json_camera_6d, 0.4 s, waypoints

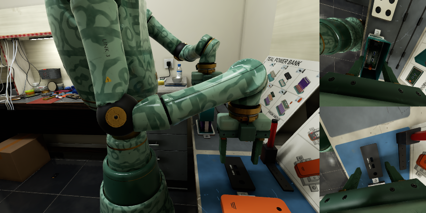R 208 136 442, 7 94 33, 99 -2 -16, 68. L 186 -19 680, 6 94 33, 99 -1 -14, 51. Base. Camera 338, -6 -94 -33
{"right": {"position": [0.208, 0.136, 0.442], "rotation": [0.142, -0.338, 0.930, 0.988, -0.015, -0.156], "gripper": 0.068}, "left": {"position": [0.186, -0.019, 0.680], "rotation": [0.126, -0.336, 0.933, 0.990, -0.011, -0.138], "gripper": 0.051}, "base": [0.000, 0.000, 0.000]}

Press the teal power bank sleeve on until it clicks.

{"right": {"position": [0.208, 0.136, 0.442], "rotation": [0.142, -0.338, 0.930, 0.988, -0.015, -0.156], "gripper": 0.068}, "left": {"position": [0.188, -0.009, 0.683], "rotation": [0.125, -0.333, 0.935, 0.990, -0.012, -0.137], "gripper": 0.042}, "base": [0.000, 0.000, 0.000]}
